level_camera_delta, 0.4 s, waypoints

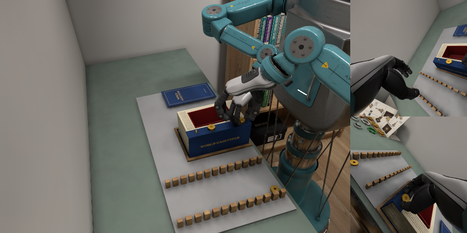R 196 619 724, 0 100 0, -86 0 -51, 23, tips 15 28 124, 24 65 125, 6 66 125. L 134 437 526, 0 100 0, 99 0 -16, 46, tips 15 -16 124, 24 -77 125, 7 -77 125. Base. Camera 748, -3 64 77, 100 5 0

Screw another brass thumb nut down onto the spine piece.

R500500501501412499512t500494501i500506501m500505500 L500500500500500500499t500500500i500500500m500500500
